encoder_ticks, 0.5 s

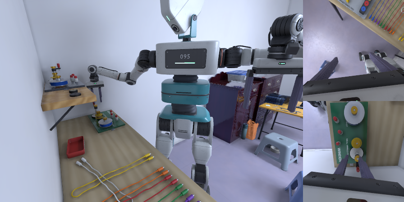R joints -50 34 90 86 55 -109 74, -35 -701 147, 0 0 -100, 64 -77 0, 41. L joints 99 72 -79 123 -76 105 -127, 349 311 318, 0 0 -100, 0 -100 0, 128. Torso joints 390. Base. Camera 935 51 515, -91 -27 -32, -28 96 -3
1476,2438,3076,3029,2668,808,2894,41,3175,2871,1151,3453,1178,3241,605,128,390,0,0,2048

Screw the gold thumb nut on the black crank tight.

1424,2410,3090,3090,2723,800,2685,60,3175,2871,1151,3453,1178,3241,605,128,390,0,0,2048
